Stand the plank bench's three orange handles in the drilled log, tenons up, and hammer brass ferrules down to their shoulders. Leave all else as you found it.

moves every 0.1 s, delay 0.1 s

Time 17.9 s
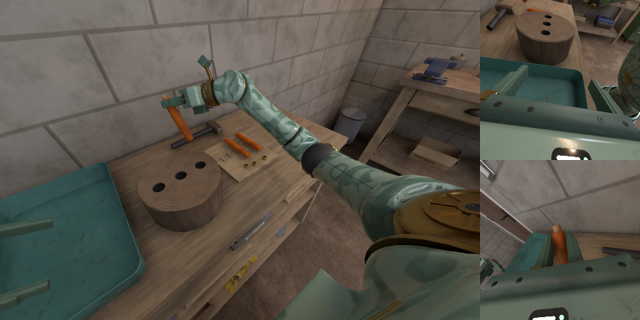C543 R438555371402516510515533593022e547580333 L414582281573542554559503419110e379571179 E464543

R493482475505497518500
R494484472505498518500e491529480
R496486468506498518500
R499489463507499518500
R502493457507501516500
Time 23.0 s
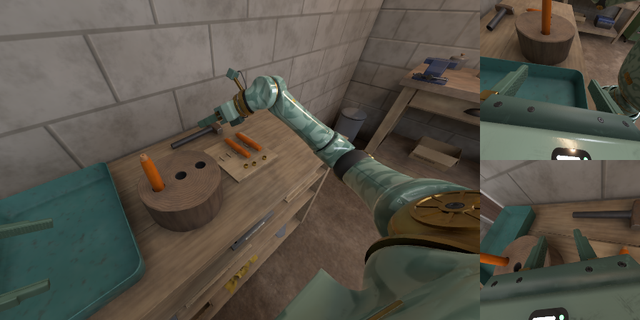C543 R467574376419556519536521591048e567577332 L414582281573542555559503419110e379571179 E464543

R506513521495506484500
R507515520495506483500
R508516518495507484500
R510517517495508484500
R512519515496508484500
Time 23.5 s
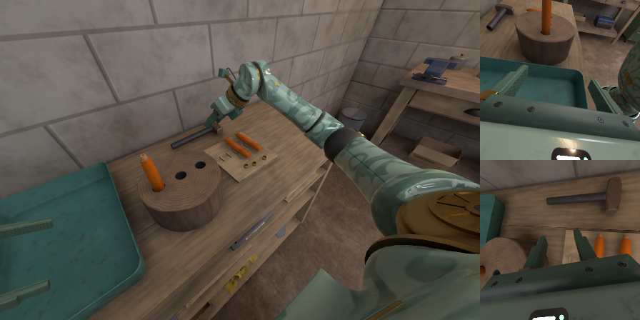C543 R471582386442579521552516584048e559567338 L414582281573542555559503419110e379571179 E464543

R514520515496508484500
R516522514496509485500
R519523513496510485500
R521523512496510486500
R520521511497509487500e493490503
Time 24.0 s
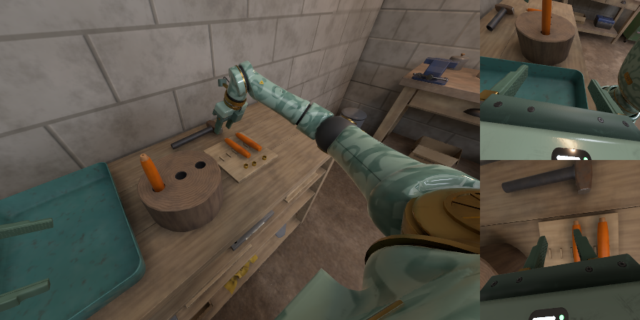C543 R480595394470593521569505573048e553561340 L414582281573542555559503419110e379571179 E464543

R515517508498506491500e495490503
R511510505498504494500e497493502
R506504502
R502501500500501499500
hold
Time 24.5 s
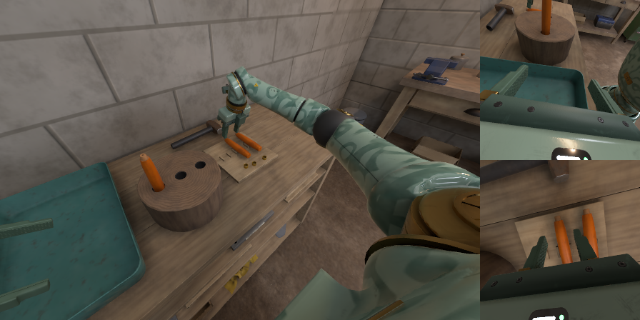C543 R484600396481596520574500568048e552558341 L414581281573542554559503419110e379571179 E464543

hold
hold
hold
R499504500
R497509501
R496515503
